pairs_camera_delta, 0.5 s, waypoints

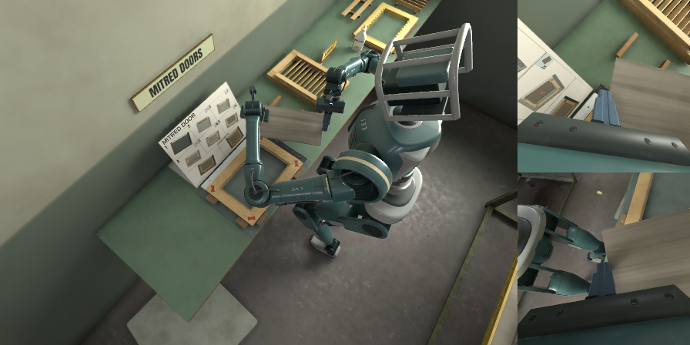R 276 -185 1210, -10 89 44, -99 -15 8, 0. L -8 -234 1230, 6 -6 100, 99 16 -5, 0. Base. Camera 1131, 1 -44 -90

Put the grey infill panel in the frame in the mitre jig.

R: position x=-4 y=-2 z=+0 rotation rx=+0.1 ry=-0.5 rz=+0.9 grip=+1 | L: position x=+4 y=-1 z=+0 rotation rx=-0.2 ry=+0.8 rz=+0.2 grip=+1 | base forward=-11 left=-58 turn_left=+17.5
